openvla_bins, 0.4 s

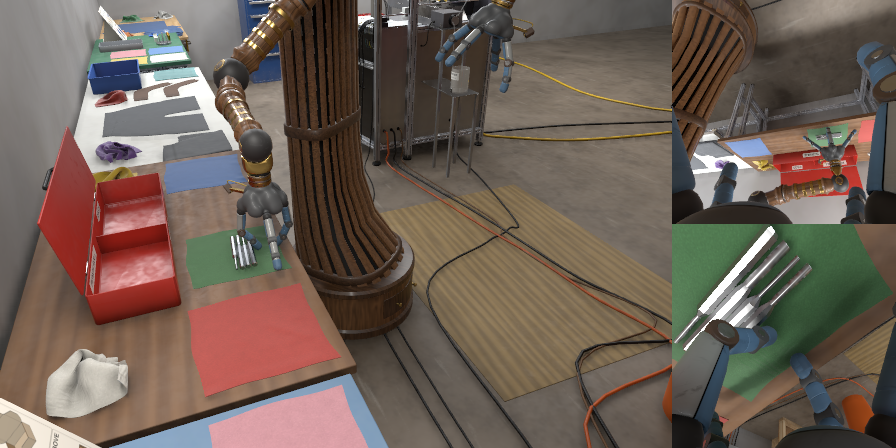R -189 50 1367, 3 86 51, 95 -18 25, 29, tips 0 -25 179, 145 0 158, 0 24 179, -146 0 157. L 385 -436 1419, -31 82 47, 70 54 -47, 195, tips 0 110 179, 146 0 157, 0 -110 179, -146 0 157. Base. Camera 1599, -3 -86 -51

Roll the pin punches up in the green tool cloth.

132 127 130 128 128 128 39 128 128 128 128 128 128 128 128 128 128 128 128 128 128 128 128 128 128 255 128 128 128 128 128 128 128 128 128 128 128 128 128 128 128
